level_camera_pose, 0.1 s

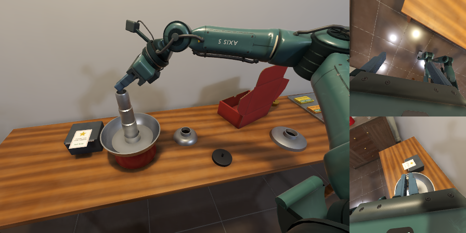R -155 212 407, -79 61 4, 5 0 100, 7. L -558 246 7, 0 100 0, 91 0 41, 110. Base. Head -24 39. Camera 515, 0 63 78, 100 0 0
R461553352421561504505500600007 L361561252500600500591500541110 B500500500 E500500

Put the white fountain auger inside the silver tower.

R461553352421561504505500600037
